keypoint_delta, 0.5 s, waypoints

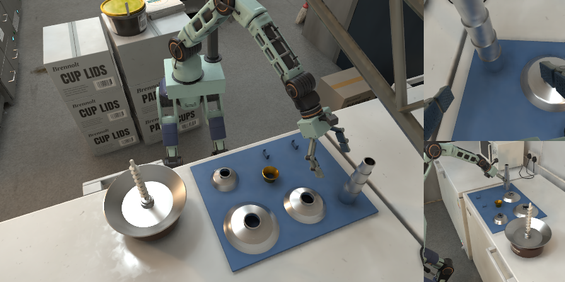R 376 747 547, 45 75 -49, -74 0 -67, 137. Base. Camera 870, -2 75 66, 100 2 0

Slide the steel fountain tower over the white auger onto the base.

R554562443503498500503499499 B500500500
